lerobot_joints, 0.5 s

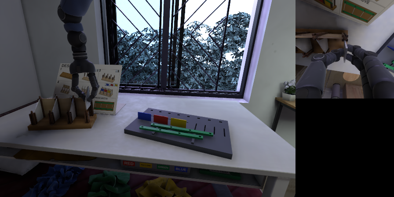R joints 111 22 -128 110 -60 8 -121, 712 -101 138, 2 -5 -100, 41 -91 6, 0, tips 0 -12 177, 15 10 178, -15 11 178. Torso joints 727. Base. Camera 147 -626 367, 89 34 -31, 36 -93 1
{"j1.pos": 111.3, "j2.pos": 22.4, "j3.pos": -127.6, "j4.pos": 109.7, "j5.pos": -59.6, "j6.pos": 7.7, "j7.pos": -121.3, "grip.pos": 0, "thumb_x.pos": 0.0, "thumb_y.pos": -11.8, "thumb_z.pos": 176.8, "index_x.pos": 15.2, "index_y.pos": 10.0, "index_z.pos": 178.5, "middle_x.pos": -15.2, "middle_y.pos": 11.1, "middle_z.pos": 178.2, "t1.pos": 727.4, "forward.pos": 0.0, "left.pos": 0.0, "turn_left.pos": 0.0}

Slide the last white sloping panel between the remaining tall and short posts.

{"j1.pos": 110.9, "j2.pos": 22.2, "j3.pos": -127.9, "j4.pos": 109.5, "j5.pos": -59.1, "j6.pos": 7.3, "j7.pos": -121.3, "grip.pos": 0, "thumb_x.pos": 0.0, "thumb_y.pos": -5.5, "thumb_z.pos": 174.3, "index_x.pos": 15.2, "index_y.pos": 4.4, "index_z.pos": 176.0, "middle_x.pos": -15.2, "middle_y.pos": 7.1, "middle_z.pos": 176.5, "t1.pos": 727.5, "forward.pos": 0.0, "left.pos": 0.0, "turn_left.pos": 0.0}
